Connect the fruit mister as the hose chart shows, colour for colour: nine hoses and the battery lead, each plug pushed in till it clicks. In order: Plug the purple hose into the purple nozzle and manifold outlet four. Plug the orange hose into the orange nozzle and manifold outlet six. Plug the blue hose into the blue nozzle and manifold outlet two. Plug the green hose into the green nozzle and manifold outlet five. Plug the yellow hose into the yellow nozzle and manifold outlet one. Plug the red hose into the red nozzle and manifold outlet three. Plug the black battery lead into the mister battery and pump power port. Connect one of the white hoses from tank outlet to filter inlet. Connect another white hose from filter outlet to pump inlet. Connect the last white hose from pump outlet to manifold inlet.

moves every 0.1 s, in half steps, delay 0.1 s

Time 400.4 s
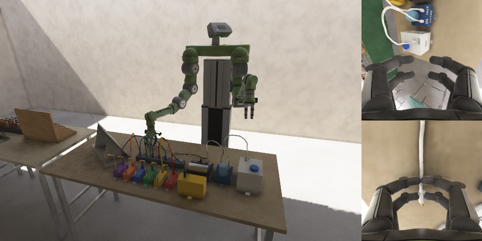C522 R433700614494600502469500405000t518491629i518506630m482511629r482488629e491629668 L602622554489585449528552581027t518521631i518479631m482479631r482521631e609620642

hold
hold
L487512506502502501500
L469528512506504501500
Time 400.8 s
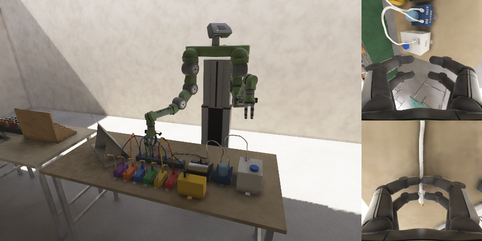C522 R433699614494600502469500405000t518491629i518506630m482511629r482488629e491629668 L601622554489585449528552581027t518521631i518479631m482479631r482521631e609620643

L452546518511504502500
L440558522515504502500
L426570525520506503500
L413580527523506500500
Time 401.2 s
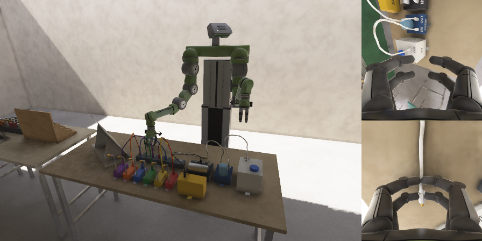C522 R433699614494600502469500405000t518491629i518506630m482511629r482488629e491629668 L590632557487589457530545584027t518521631i518479631m482479631r482521631e607622646

L408584528526506499500
L407586530525504497500
L407586530526504492500
L404586531524506491500
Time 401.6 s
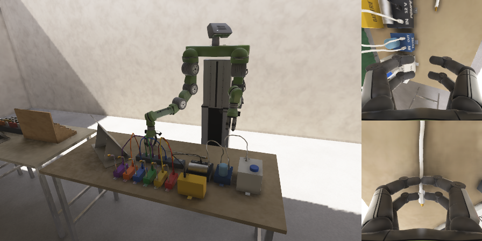C522 R433699614494600502469500405000t518491629i518506630m482511629r482488629e491629668 L571650563488596474534528590027t518521631i518479631m482479631r482521631e602623644

L404588531523506488500
L407586530520504486500
L412580529516504486500
L421570527512506488500
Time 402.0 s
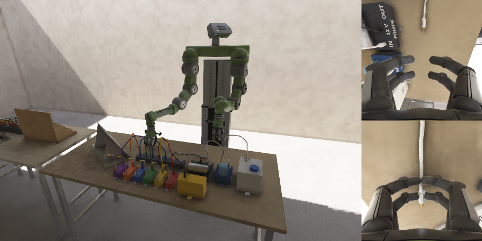C522 R433699614494600502469500405000t518491629i518506630m482511629r482488629e491629668 L551669570498600491539510592027t518521631i518479631m482479631r482521631e593623637

L434558523508506491500
L446548519504504493500
L461538514502504497500
L470526510501504498500
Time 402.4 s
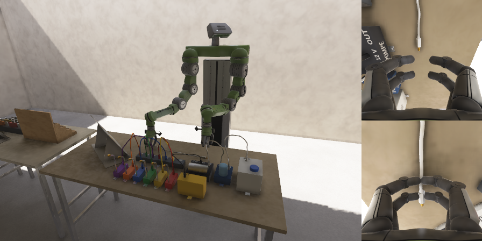C522 R433700614494600502469500405000t518491629i518506630m482511629r482488629e491629668 L539680574505600496542502591027t518521631i518479631m482479631r482521631e587623634

L485512505
hold
hold
L504498500500500500500
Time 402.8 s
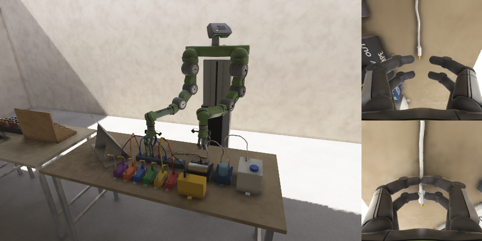C522 R433700614494600502469500405000t518491629i518506630m482511629r482488629e491629668 L535684575506600496543501590027t518521631i518479631m482479631r482521631e584623633

hold
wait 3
L503500502
L506500501
hold
